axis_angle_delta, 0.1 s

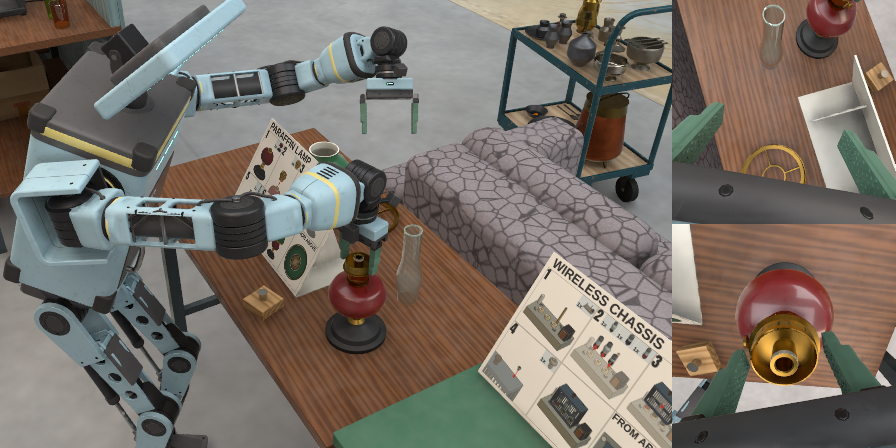R 576 -81 215, -2 -1 -100, 81 -58 -1, 70. L 618 265 355, 8 -53 -85, -99 -14 -1, 110. Base. Camera 648 -1367 1257, -8 80 -59, 99 11 1

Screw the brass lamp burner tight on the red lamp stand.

right position: 0.0 0.0 0.0; rotation: 0.01 0.00 1.00 27.5
left position: 0.0 0.0 0.0
base: 0.0 0.0 0.0
